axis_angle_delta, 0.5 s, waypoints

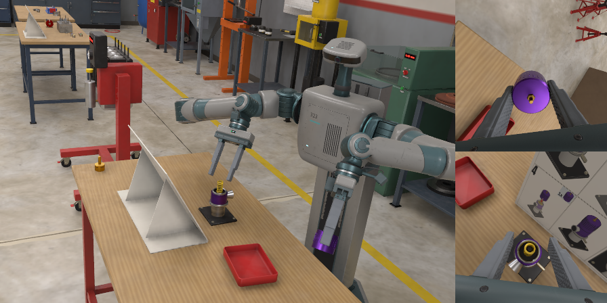R 604 -86 163, 54 16 -82, 28 -96 0, 60. L 713 406 202, 53 14 -84, 73 43 53, 57. Base. Camera 1652 908 850, -68 -63 -38, -70 71 8

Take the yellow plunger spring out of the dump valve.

right position: -0.1 -0.1 -2.8; gripper: 5.0
left position: 0.0 -0.1 0.0; gripper: 4.7
base: 0.0 0.0 0.0
